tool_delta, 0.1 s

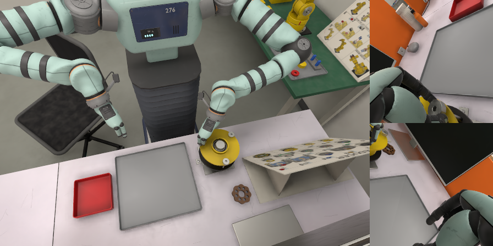R -207 586 314, 0 100 0, 55 0 -83, 20, tips 13 17 104, 13 62 106, 6 37 62. L 74 695 332, 1 100 1, 47 -1 89, 8, tips 13 -26 104, 12 -56 105, 6 -37 58. Base. Camera 832, 0 86 50, 100 -1 0

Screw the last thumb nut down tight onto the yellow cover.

R500500500500500500501t500500500i500500500m500500500 L501500499501502546492t500490497i502515496m500500497 B500500500
